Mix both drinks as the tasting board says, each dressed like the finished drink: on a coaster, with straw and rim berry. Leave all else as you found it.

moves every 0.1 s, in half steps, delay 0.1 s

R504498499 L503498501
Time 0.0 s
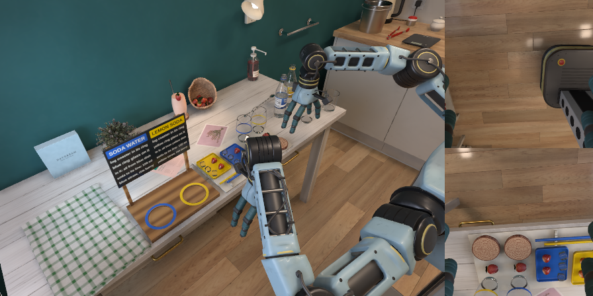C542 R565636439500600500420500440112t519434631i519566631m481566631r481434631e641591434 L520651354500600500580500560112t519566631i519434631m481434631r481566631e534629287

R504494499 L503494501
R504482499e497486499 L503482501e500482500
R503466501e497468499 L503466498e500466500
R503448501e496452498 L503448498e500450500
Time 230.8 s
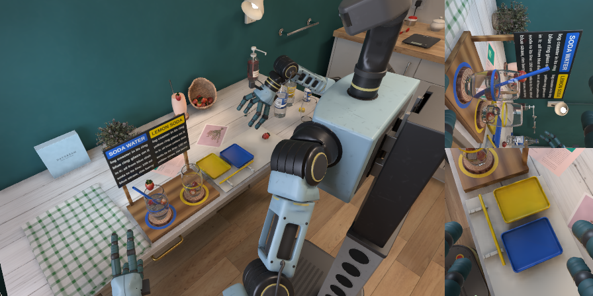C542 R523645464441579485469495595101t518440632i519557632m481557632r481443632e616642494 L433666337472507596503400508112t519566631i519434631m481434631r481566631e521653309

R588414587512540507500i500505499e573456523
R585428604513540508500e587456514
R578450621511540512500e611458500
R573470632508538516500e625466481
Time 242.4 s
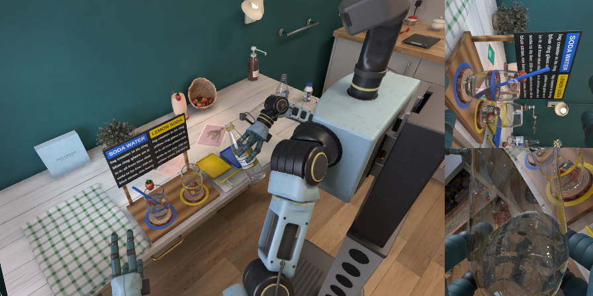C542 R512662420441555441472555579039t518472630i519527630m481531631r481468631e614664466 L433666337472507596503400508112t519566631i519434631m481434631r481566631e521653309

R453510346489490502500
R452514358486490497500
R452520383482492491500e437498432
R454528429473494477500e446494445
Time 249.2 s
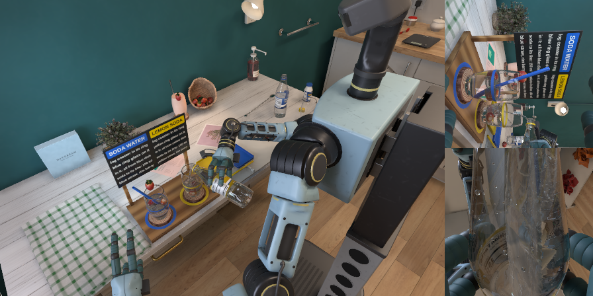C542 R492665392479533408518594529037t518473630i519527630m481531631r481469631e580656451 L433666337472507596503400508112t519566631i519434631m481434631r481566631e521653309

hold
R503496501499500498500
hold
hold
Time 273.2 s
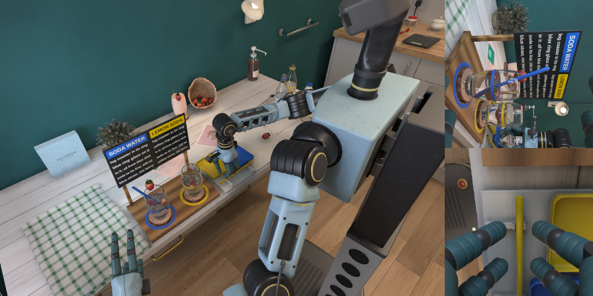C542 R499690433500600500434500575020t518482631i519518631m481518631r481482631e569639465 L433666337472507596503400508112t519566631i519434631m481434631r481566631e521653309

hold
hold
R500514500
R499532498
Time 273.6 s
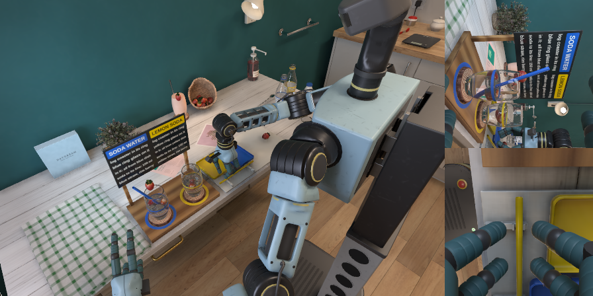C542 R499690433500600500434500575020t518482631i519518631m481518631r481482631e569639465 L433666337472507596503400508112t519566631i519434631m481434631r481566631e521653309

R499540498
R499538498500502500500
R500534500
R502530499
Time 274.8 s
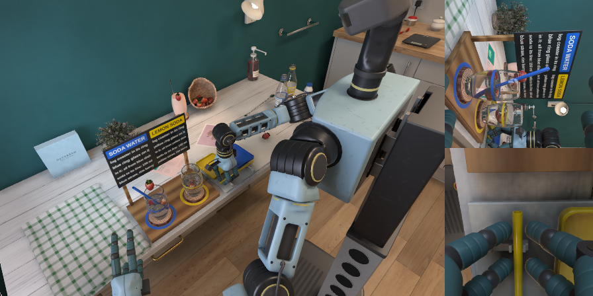C542 R498700433500600500435500576009t518487631i519513631m481513631r481487631e569641462 L433666337472507596503400508112t519566631i519434631m481434631r481566631e521653309

Rt500505500i500494500m500494500r500505500
Rt500501499i500498499m500499499r500501499
Rt500504498i500493497m500494497r500506497
Rt500507497i500488494m500489495r500511495
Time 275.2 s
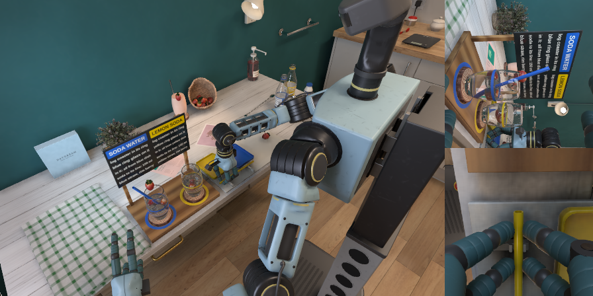C542 R498700433500600500435500576005t518489631i519510632m481510632r481489632e569641463 L433666337472507596503400508112t519566631i519434631m481434631r481566631e521653309

Rt500507497i500489495
Rm500490496r500510496
Rm500491496
hold
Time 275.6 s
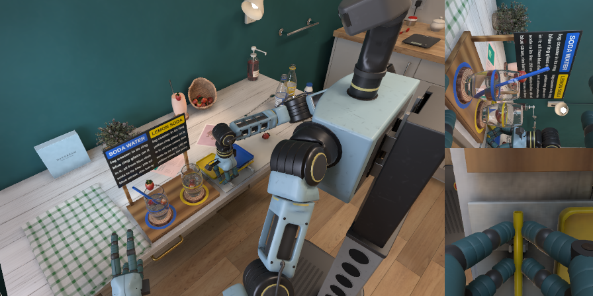C542 R498700433500600500435500576003t518490631i519509631m481509631r481490631e569641463 L433666337472507596503400508112t519566631i519434631m481434631r481566631e521653309

hold
R503476501
R502450499
R495418496496500505500e493482512
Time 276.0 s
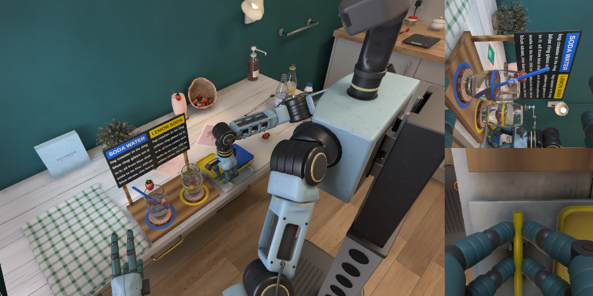C542 R498699433500600500435500576003t518490631i519509631m481509631r481490631e569641463 L433666337472507596503400508112t519566631i519434631m481434631r481566631e521653309

R489400491491500511500e496482515
R475390485477500527500
R465386480463500542500
R455378477452498554500
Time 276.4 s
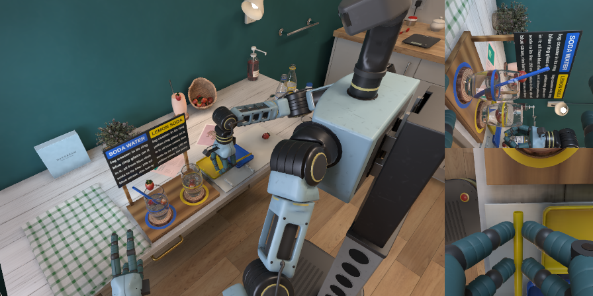C542 R495682431490599492435499576003t518490631i519509631m481509631r481490631e569638466 L433666337472507596503400508112t519566631i519434631m481434631r481566631e521653309

R449370472445498561500e535522530
R444364468443498565500e532528515
R441362467443500565500e527532501
R440362466441500566500e519532489
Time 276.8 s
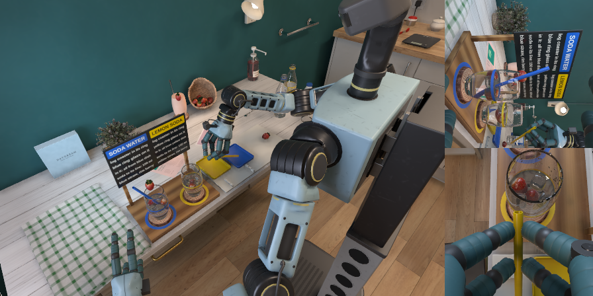C542 R485659425458583463434500575003t518490631i519509631m481509631r481490631e574641472 L433666338472507596503400508112t519566631i519434631m481434631r481566631e521653309

R441364467442500568500e513532477
R443370469444500564500e506532467
R447380471449500561500e498526458
R453410474457502551500
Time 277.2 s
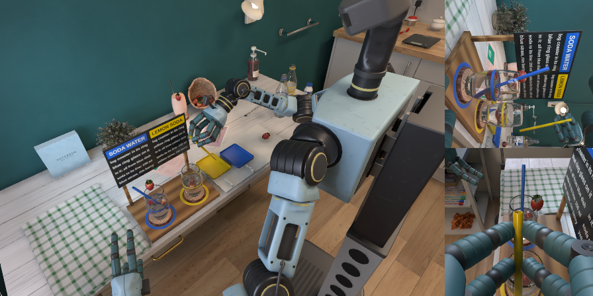C542 R474636419433546441434500575003t518490631i519509631m481509631r481490631e577645469 L433666337472507596503400508112t519566631i519434631m481434631r481566631e521653309

R462440475465502541500
R467482476476502526500
R471508479
R482516484
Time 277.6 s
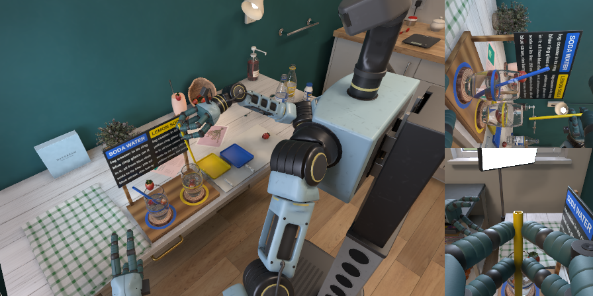C542 R466626415426519435434500575003t518490631i519509631m481509631r481490631e576649462 L433666337472507596503400508112t519566631i519434631m481434631r481566631e521653309

R492510491
hold
hold
hold
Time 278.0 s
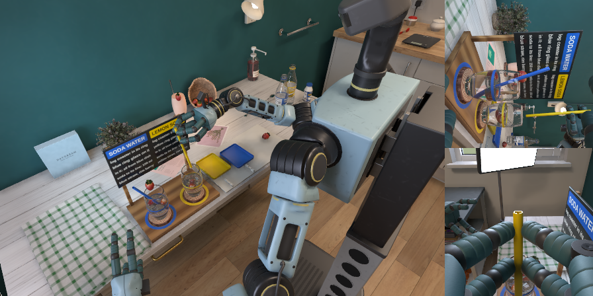C542 R464628413426517435434500576003t518490631i519509631m481509631r481490631e575649460 L433666337472507596503400508112t519566631i519434631m481434631r481566631e521653309

R503520501
R503544501
R502566499502500499500
R502572499
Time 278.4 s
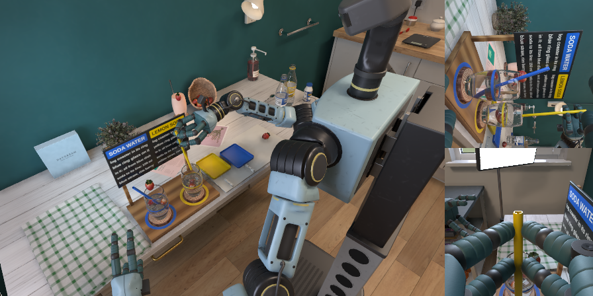C542 R464633413426517435435500576003t518490631i519509631m481509631r481490631e576650460 L433666337472507596503400508112t519566631i519434631m481434631r481566631e521653309

R501572497505500497500e509516484
R499568496507500493500
R499564496509500492500
R499560496508500490500
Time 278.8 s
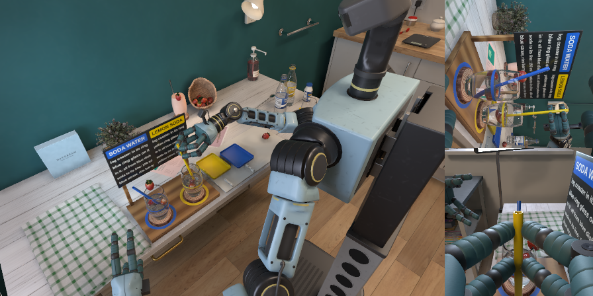C542 R464645412426521436434500576003t518490631i519509631m481509631r481490631e578653458 L433666337472507596503400508112t519566631i519434631m481434631r481566631e521653309

R499552498
R499542498504500495500
R501534497503500498500
R501530497503500498500
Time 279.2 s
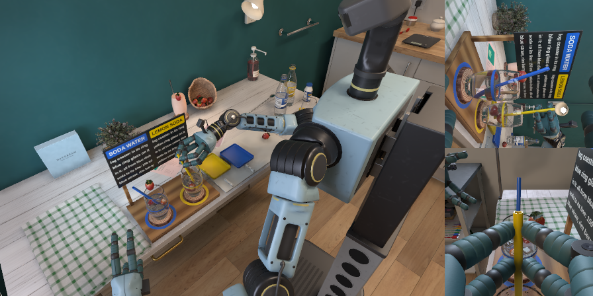C542 R463655412427526437434500575003t518490631i519509631m481509631r481490631e578653457 L433666337472507596503400508112t519566631i519434631m481434631r481566631e521653309

hold
R503508501
hold
hold
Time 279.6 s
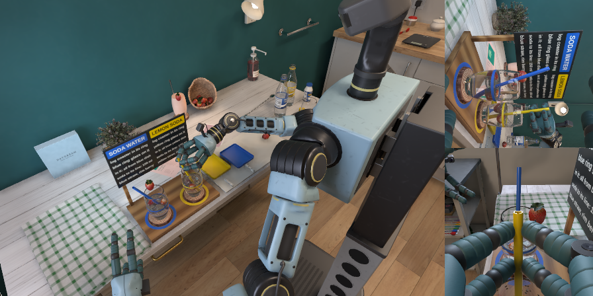C542 R463658412427527437434500575003t518490631i519509631m481509631r481490631e578654456 L433666337472507596503400508112t519566631i519434631m481434631r481566631e521653309

hold
hold
hold
hold
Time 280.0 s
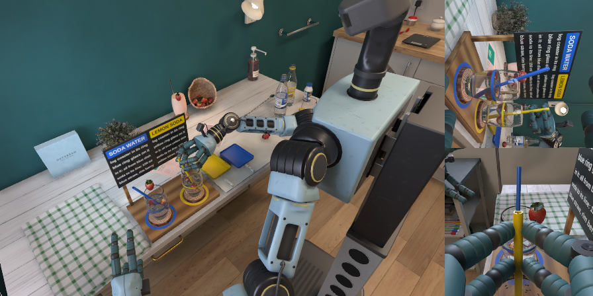C542 R463658412427527437434500575003t518490631i519509631m481509631r481490631e578654456 L433666337472507596503400508112t519566631i519434631m481434631r481566631e521653309

hold
hold
Rt500505498i500491496m500492497r500508497
Rt500502500i500496499m500497499r500503499
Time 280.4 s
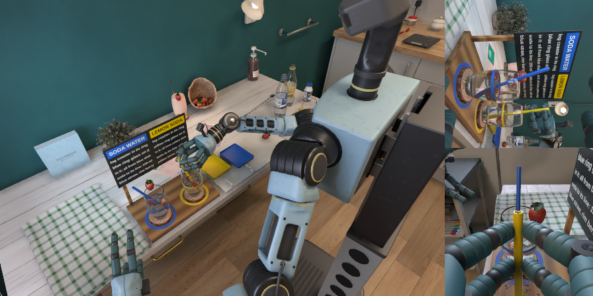C542 R463658412427527437434500575003t518490631i519509631m481509631r481490631e578654456 L433666337472507596503400508112t519566631i519434631m481434631r481566631e521653309

Rt500499500i500501500m500501500r500499500
Rt500497500i500503500m500503500r500497500
Rt500496500i500505500m500505500r500495500
Rt500493500i500509500m500508500r500493500
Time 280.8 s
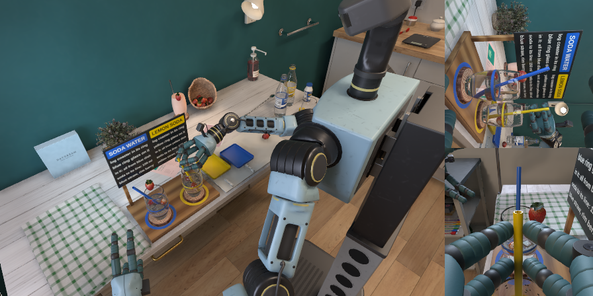C542 R463658412427527437434500575008t518488631i519511632m481511631r481488631e578654456 L433666337472507596503400508112t519566631i519434631m481434631r481566631e521653309

Rt500495500i500506500m500506500r500495500
hold
hold
R517494510
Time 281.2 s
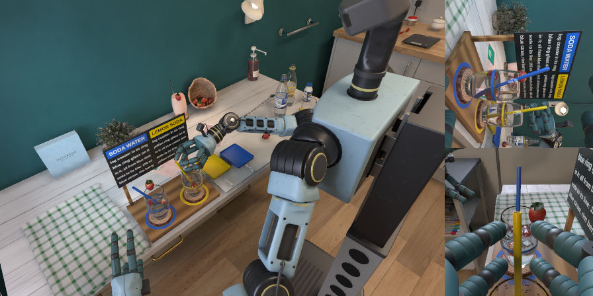C542 R463658412427527437434500575020t518482631i519518632m481518631r481482631e578654456 L433666337472507596503400508112t519566631i519434631m481434631r481566631e521653309

R534486525t500497500i500503500m500503500r500497500
R558486550502500496500t500490500i500510500m500510500r500490500e544518536
R577488571505502489500t500491500r500491500e560518549
R595502590510504479500e572514563
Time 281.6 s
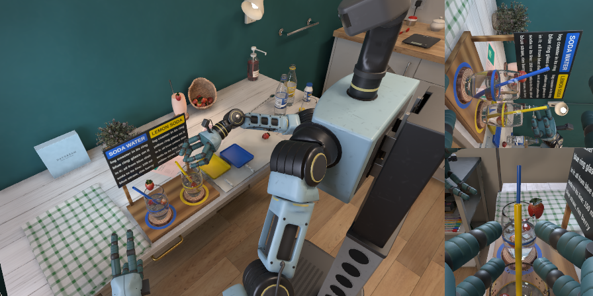C542 R469656417427529437435500576031t518476631i519523632m481523631r481477631e582655460 L433666337472507596503400508112t519566631i519434631m481434631r481566631e521653309

R607520601515508468500e577504574
R613532609520508462500e578494575
R614538611522510458500e577486574
R615540613522508458500e575480568
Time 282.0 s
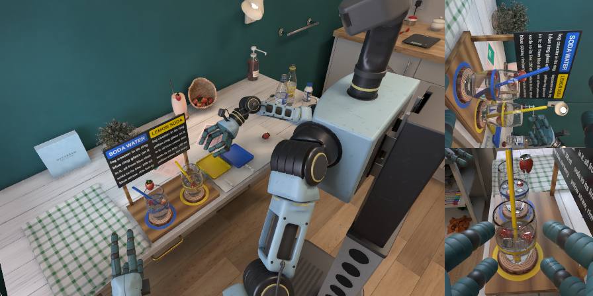C542 R487660434431547444439504579039t518473631i519528632m481528631r481473631e596657471 L433666337472507596503400508112t519566631i519434631m481434631r481566631e521653309

R614540614521510457500
R614540614521510457500
R614540614522510458500
R615540613522512458500
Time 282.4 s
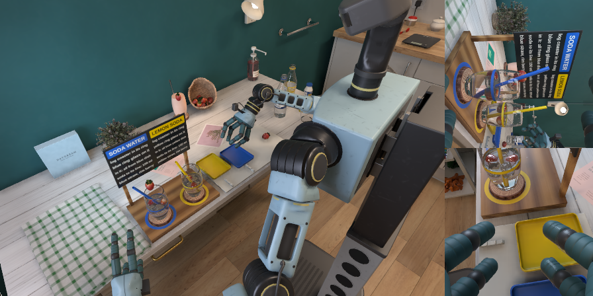C542 R506667454442569456445508583039t518473631i519528632m481528631r481473631e609653482 L433666337472507596503400508112t519566631i519434631m481434631r481566631e521653309

R615542613524514460500e572464538
R615542613526514460500e569464531
R615542613526514460500e567464527
R614540614527516462500
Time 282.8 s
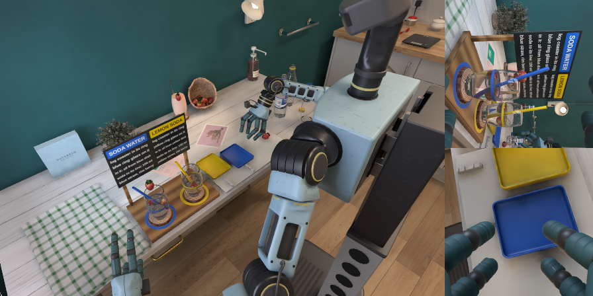C542 R526675474457586471454507589039t518473631i519528632m481528631r481473631e622647490 L433666337472507596503400508112t519566631i519434631m481434631r481566631e520653309

R614542614527516462500
R605540605526516463500
R595536593524514464500
R570538568516512474500
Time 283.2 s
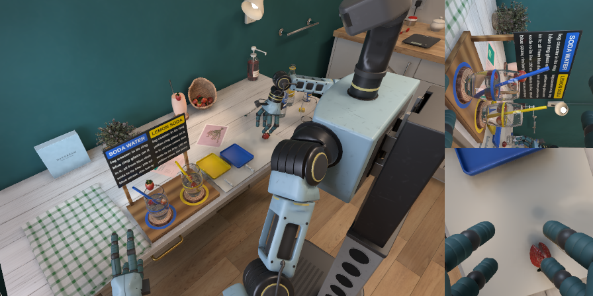C542 R545682493475596488464502593039t518473631i519528632m481528631r481473631e633640494 L433666337472507596503400508112t519566631i519434631m481434631r481566631e520653309

R548540545
R525534522504502495500
R511518509
R504506502502500499500
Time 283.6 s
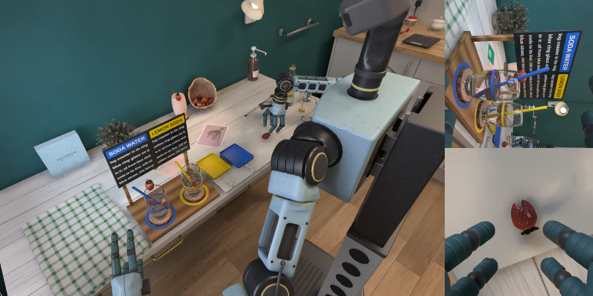C542 R553689500483598494467500594039t518473631i519528632m481528631r481473631e638637494 L433666338472507596503400508112t519566631i519434631m481434631r481566631e520653309

hold
hold
hold
hold
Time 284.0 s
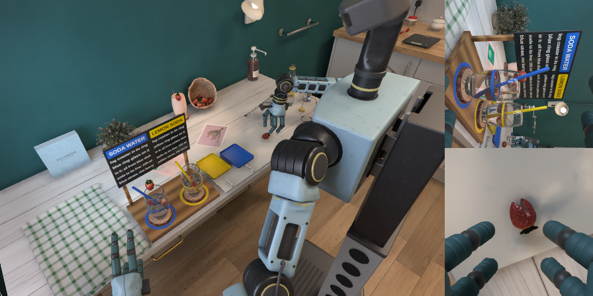C542 R553689500483598494468500595039t518473631i519528632m481528631r481473631e638638494 L433666337472507596503400508112t519566631i519434631m481434631r481566631e520653309

hold
hold
hold
R498504504500494500500
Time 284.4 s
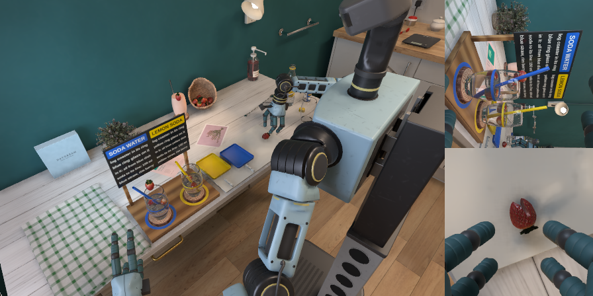C542 R553689500483598494468500595039t518473631i519528632m481528631r481473631e638638494 L433666337472507596503400508112t519566631i519434631m481434631r481566631e520653309

R496512508500488500500
R494524509500486500500
R496534508500486500500
R498540504
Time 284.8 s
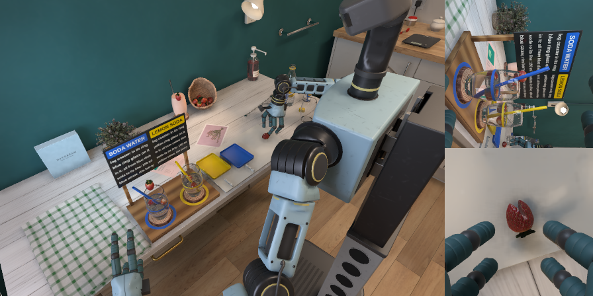C542 R552692502484598493462500592039t518473631i519528632m481528631r481473631e636638494 L433666337472507596503400508112t519566631i519434631m481434631r481566631e520653309

R501538502
R503534501
R503530501
R502520499
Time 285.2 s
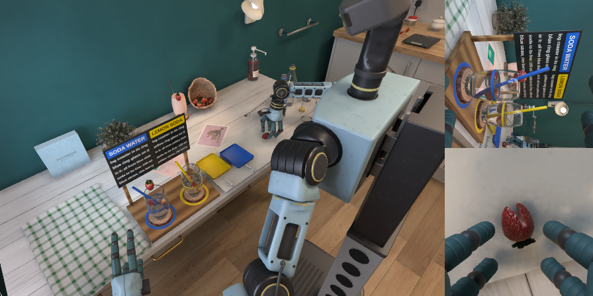C542 R551699502484599493459500591039t518473631i519528632m481528631r481473631e635640493 L433666337472507596503400508112t519566631i519434631m481434631r481566631e520653309

R502510499
hold
Rt500506500i500493500m500494500r500506500
Rt500502499i500497499m500497499r500503499
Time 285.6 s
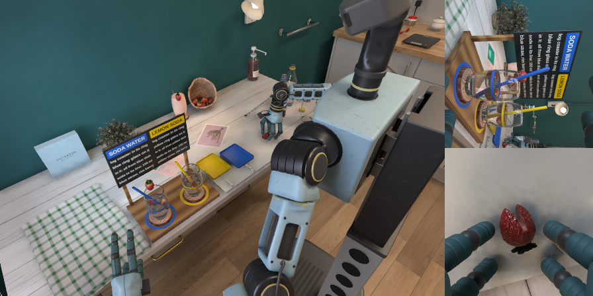C542 R551700502484599493459500591039t518473631i519528632m481528631r481473631e635641493 L433666337472507596503400508112t519566631i519434631m481434631r481566631e520653309

Rt500505499i500491498m500492498r500508498
Rt500507498i500488497m500489497r500511497
hold
Rt500498501i500502501m500498502r500502502
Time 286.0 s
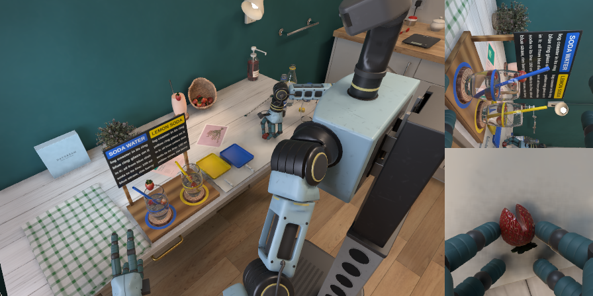C542 R551700502484599493459500591025t518478630i519520630m481518629r481482629e635641493 L433666337472507596503400508112t519566631i519434631m481434631r481566631e520653309

Rm500500502r500500502
Rt500501500i500498500m500502501r500498501
Rt500506499i500490498m500495498r500506498
Rt500508498i500488497m500492497r500508497
